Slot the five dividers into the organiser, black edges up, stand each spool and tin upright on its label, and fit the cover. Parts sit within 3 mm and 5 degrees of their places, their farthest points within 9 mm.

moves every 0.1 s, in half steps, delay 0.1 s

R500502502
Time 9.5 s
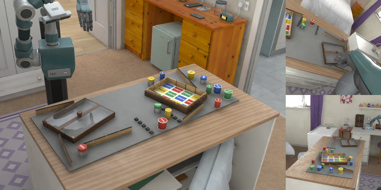C531 R430657681500600500529500404096t515488623i521606624m504606625r487607622l472604602e349640680

hold
R500504502
Re498488498
Re496478494
Re494474492
Re494472492
Re494468490
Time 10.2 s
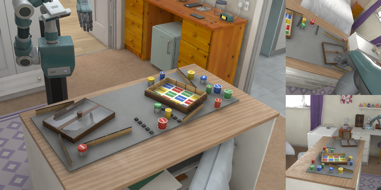C531 R430658681500600500529500404096t515488623i521606624m504606625r487607622l472604602e347635679

Re494466490
R500504504e494464490
Re496462490
Re496460488
Re496460490
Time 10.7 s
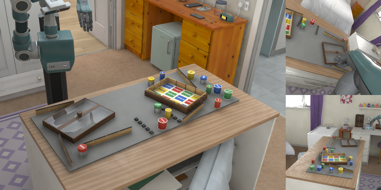C531 R430658681500600500529500404096t515488623i521606624m504606625r487607622l472604602e346625675

Re498460490
Re498460490
Re500460492
Re500460492
Re500462494
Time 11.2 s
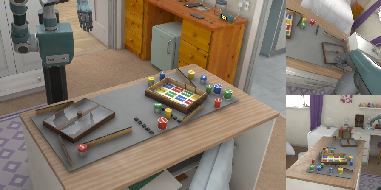C531 R430658681500600500529500404096t515488623i521606624m504606625r487607622l472604602e346615673

R500500502e500468494
Re500474496
Re500480498
Re500484498
hold
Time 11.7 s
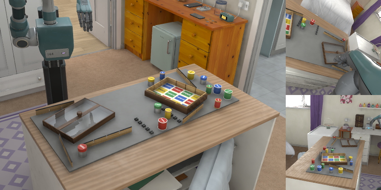C531 R430658681500600500529500404096t515488623i521606624m504606625r487607622l472604602e346608672

hold
hold
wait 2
Rr500499500
Ri501500500m501500500r500482501l500495503
Ri502500500r501452490l503467506
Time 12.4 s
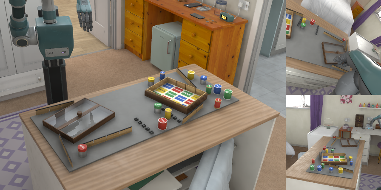C531 R430658681500600500529500404096t515488623i521606624m504606625r487601622l472603603e346608672

Ri502500500m502500500r502439461l507440489
Rr502459450l507445459
Rr501485464l502474455
Rr501498482l501496472
Rl500500493
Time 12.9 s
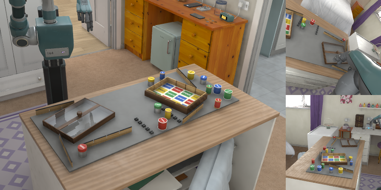C531 R430658681500600500529500404096t515488623i523606624m506606625r490540572l478538565e346608672

R500502500t500502501i500495501m500498500r500500496l501500496
R496510486t500507501i500489501m500492500
R489518468t500511501i500486501m500488500l500501498
R485528448t500513501i501488500m500488500
R480534432t500512500i501489500m500488500
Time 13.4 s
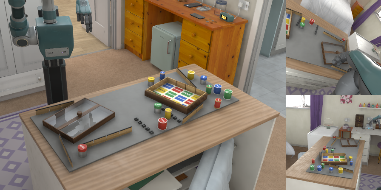C531 R429660676500600500529500404082t515497624i523592626m506596625r490540567l479539560e344609667

R476542419t500512500i500489500m500488500
R474546411t500512500i500489500m500488500e461520449
R474548407t500512500i500488500m500488500e461524451
R474548407t500510500i500488500m500488500e461528451
R474548407t500509500i500487500m500488500
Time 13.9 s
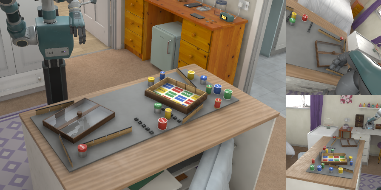C531 R421672650500600501529501404040t515518625i524571626m506575625r490540567l478539560e334616653

R476548405t500510500i500494500m500488500
R476548407t500510500i500494500m500495500
R476548407t500506500m500494500
R476544415t500505500e469534469
R478540422t500503499i499497499m500498499r500500499
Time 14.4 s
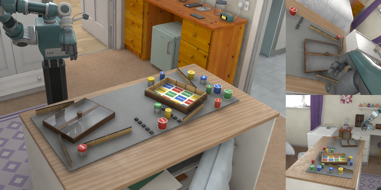C531 R415683627500600501529501404018t515529625i524562626m506563626r490540567l478539560e325627641

R483532438t501511497i499495498m500495498r500501498l501500498
R489526452t500501500i500501500m501500500r500501500l501500500
R495516474m500501501
R500508492r500500501l500500501
hold
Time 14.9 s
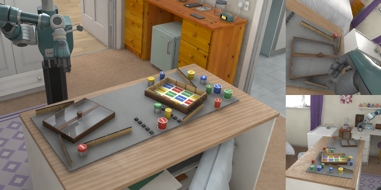C531 R412690613501600501529500404013t515533624i524561625m506561625r490541566l479539559e321632637

hold
R500500504
hold
B505504509
B514511525
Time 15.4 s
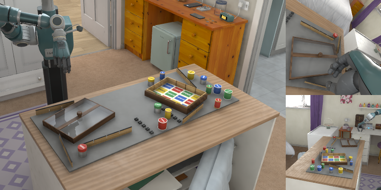C531 R412690614501600500530500405014t515532624i524562626m506561625r490540566l479539560e322632636

R508502500500500502500 B524520543
R512506498 B532527557
B536531564
B535530564
B530526556
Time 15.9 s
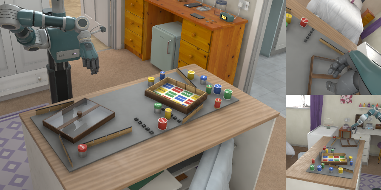C531 R453691614500600501548501412014t515532624i524562626m506561625r490540566l479539560e360631619

B523520542
B513511524
hold
hold
hold
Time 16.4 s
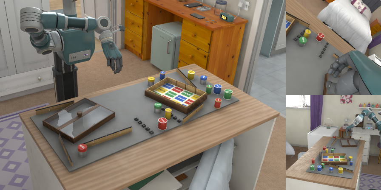C531 R468690618500600500555500417014t515532624i524562626m506561625r490540566l479539560e375631614

hold
hold
hold
hold
hold
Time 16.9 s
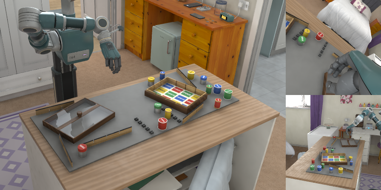C531 R468690617500600500555500417014t515532624i524562626m506561625r490540566l479539560e376631614

hold
hold
R502508484
R503518462
R503526440
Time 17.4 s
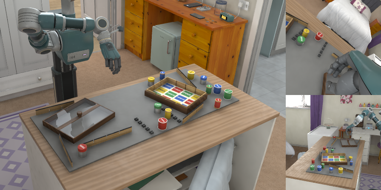C531 R469691613500600500555500417014t515532624i524562626m506561625r490540566l479539560e375633612

R502530426
R504534414
R504538406
R504540400e496534478
R504540400
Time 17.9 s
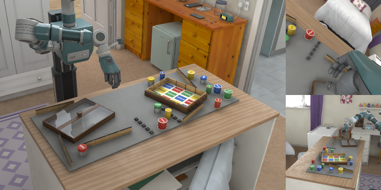C531 R470701586500600501555501417014t515532624i524562626m506561625r490540566l479539560e373643605

R504538400
R504538400
R504538400
R504538404
R504536416
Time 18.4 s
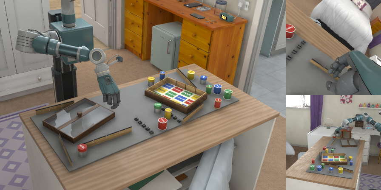C531 R470710562500600501555501417014t515532624i524562626m506561625r490540566l479539560e375654600

R504532428
R505526446
R503520462
R502510482
hold
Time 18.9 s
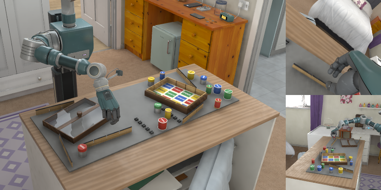C531 R471717548500600501555501417014t515532624i524562626m506561625r490540566l479539560e380661598

R500500504
hold
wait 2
R502502506
hold
hold
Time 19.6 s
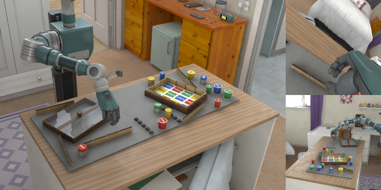C531 R471717548500600500555500416014t515532624i524562626m506561625r490540566l479539560e380661598

R500500506
hold
hold
R498516500498502500500
R496534496
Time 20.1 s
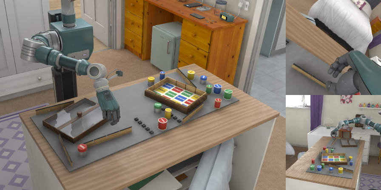C531 R471717548500600500555500416014t515532624i524562626m506561625r490540566l479539560e379661598

R494550494
R494556494500502500500e506518496
R496556498
R500550502
R500542502
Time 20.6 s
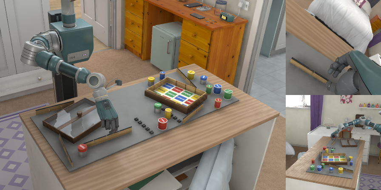C531 R470730546500600500554500416014t515532624i524562626m506561625r490540566l479539560e380666597

R498530502
R498518502
hold
hold
Rt500504500i500497500m500497500
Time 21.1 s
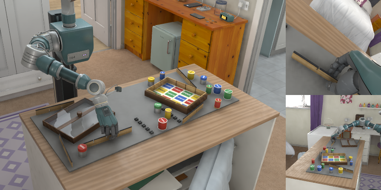C531 R469736546500600500554500416014t515532624i524562626m506561625r490540566l479539560e380668596

Rt500506500i500495500m500495500
Ri500494500m500495500
Rt500505500i500494500m500494500
Rt500505500i500494500m500494500
Rt500505500i500495500m500495500
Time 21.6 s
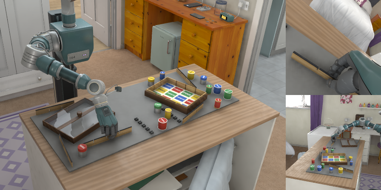C531 R469735546500600500553500416001t515538625i524554626m506554626r490540566l479539560e380668596

Rt500506498i499497498m500498498r500500499
Rt501512495i498495497m500496496r500500497l500500498
Rt502517492i498493496m499493495l501500497
Rt502515494r500500497
Ri498492497r500500497l501501497
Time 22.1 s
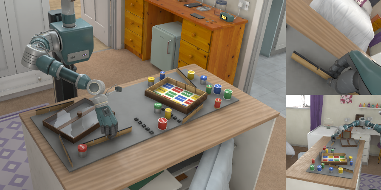C531 R469736546500600500553500416000t515540624i524553625m506554625r490540563l479539557e380668596

Rr500500497
Rr500500497l500500498
R500498504r500500497l500500498
R500488504
R502476504r500501497l500501498
